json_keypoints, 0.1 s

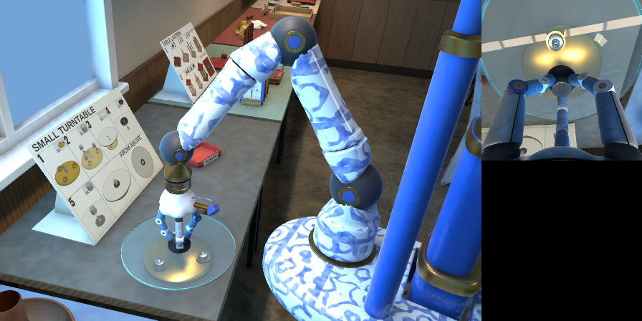R 415 169 72, 0 0 -100, 38 93 0, 25, tips 0 -21 147, 18 9 146, -18 12 147. Base. Camera -69 815 770, 39 -77 -51, -87 -48 6
{"arm": {"points": [415.5, 169.1, 192.3, 406.4, 147.8, 72.4, 423.4, 189.9, 72.2], "thumb": [0.0, -20.6, 146.6], "index": [17.8, 9.5, 146.2], "middle": [-17.8, 11.7, 146.9]}, "base": [0.0, 0.0, 0.000]}

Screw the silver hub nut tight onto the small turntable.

{"arm": {"points": [415.5, 167.9, 193.1, 403.2, 158.1, 73.1, 426.7, 177.8, 73.0], "thumb": [0.0, -3.4, 138.8], "index": [-1.9, 0.0, 135.2], "middle": [3.1, -4.4, 133.9]}, "base": [0.0, 0.1, 0.000]}
